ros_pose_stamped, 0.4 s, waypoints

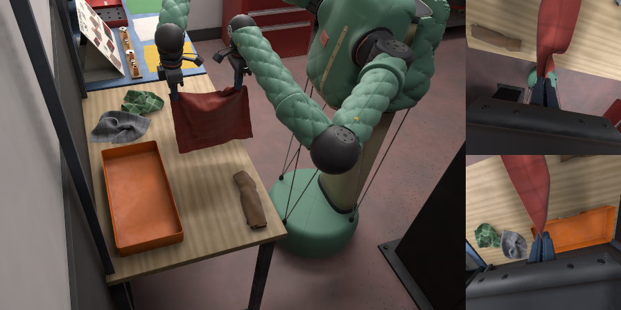R 780 115 1178, -1 1 -100, 2 100 1, 2. L 560 115 1182, 0 0 -100, 1 -100 0, 3. Base. Camera 966 1176 2011, -25 -65 -72, -95 31 5
right_pose: {position: {x: 0.7799, y: 0.1146, z: 1.1781}, orientation: {x: -0.008, y: -1.000, z: -0.004, w: 0.006}}
right_gripper: {position: 0.0019}
left_pose: {position: {x: 0.5595, y: 0.1153, z: 1.1818}, orientation: {x: -1.000, y: -0.006, z: 0.000, w: 0.001}}
left_gripper: {position: 0.0028}
base: {forward: 0.0000, left: 0.0000, turn_left: 0.000}

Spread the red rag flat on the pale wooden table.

right_pose: {position: {x: 0.7796, y: 0.1149, z: 1.1823}, orientation: {x: 0.000, y: -1.000, z: 0.003, w: -0.002}}
right_gripper: {position: 0.0004}
left_pose: {position: {x: 0.5586, y: 0.1148, z: 1.1811}, orientation: {x: -1.000, y: 0.001, z: 0.000, w: 0.000}}
left_gripper: {position: 0.0056}
